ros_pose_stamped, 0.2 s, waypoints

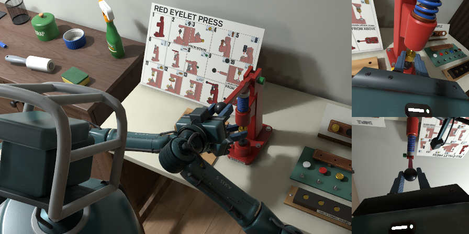R 487 8 1120, 96 17 -24, -24 93 -28, 33. L 603 35 917, 89 -29 -35, -31 -95 1, 25. Base. Camera -99 -454 1877, 48 51 -72, 65 -75 -10
right_pose: {position: {x: 0.4873, y: 0.0079, z: 1.1200}, orientation: {x: -0.184, y: 0.765, z: -0.035, w: 0.616}}
right_gripper: {position: 0.0330}
left_pose: {position: {x: 0.6031, y: 0.0345, z: 0.9166}, orientation: {x: 0.813, y: -0.125, z: 0.562, w: 0.091}}
left_gripper: {position: 0.0246}
base: {forward: 0.0000, left: 0.0000, turn_left: 0.000}

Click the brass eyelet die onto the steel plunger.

right_pose: {position: {x: 0.4864, y: 0.0082, z: 1.1205}, orientation: {x: 0.010, y: 0.785, z: 0.121, w: 0.608}}
right_gripper: {position: 0.0297}
left_pose: {position: {x: 0.6029, y: 0.0343, z: 0.9173}, orientation: {x: 0.812, y: -0.125, z: 0.562, w: 0.091}}
left_gripper: {position: 0.0157}
base: {forward: 0.0001, left: 0.0000, turn_left: 0.000}
